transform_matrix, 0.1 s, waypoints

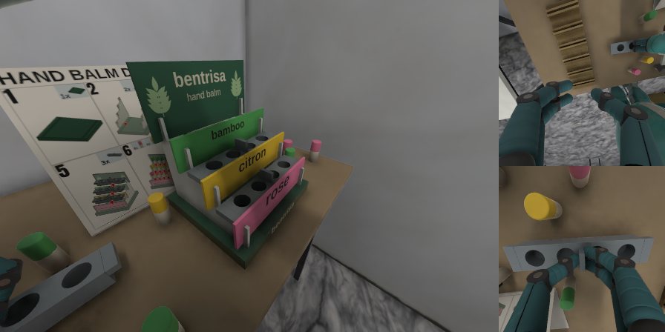R 366 168 70, 0 0 -100, -25 97 0, 2, tips 0 -10 145, 12 9 147, -12 9 147. L 270 399 341, 0 1 -100, 3 -100 -1, 26, tips 0 22 145, 12 -21 146, -12 -21 147. Base. Head -30 33. Camera 185 -44 291, 72 -42 -55, -50 -87 0
right matrix: -0.969 -0.249 0.000 0.366 -0.249 0.969 0.000 0.168 0.000 0.000 -1.000 0.070; gripper: 0.002; thumb: 0.000 -0.010 0.145; index: 0.012 0.009 0.147; middle: -0.012 0.009 0.147
left matrix: 1.000 0.030 -0.001 0.270 0.030 -1.000 0.009 0.399 -0.001 -0.009 -1.000 0.341; gripper: 0.026; thumb: 0.000 0.022 0.145; index: 0.012 -0.021 0.146; middle: -0.012 -0.021 0.147
base: 0.000 0.000 0.000
head: -0.522 0.580

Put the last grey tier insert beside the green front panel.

right matrix: -0.968 -0.249 -0.001 0.368 -0.249 0.968 -0.001 0.128 0.001 0.000 -1.000 0.163; gripper: 0.000; thumb: 0.000 0.011 0.134; index: 0.012 -0.007 0.139; middle: -0.012 -0.007 0.139
left matrix: 1.000 0.030 -0.001 0.269 0.030 -1.000 0.009 0.399 -0.001 -0.009 -1.000 0.342; middle: -0.012 -0.022 0.146
base: 0.000 0.000 -0.001
head: -0.510 0.580
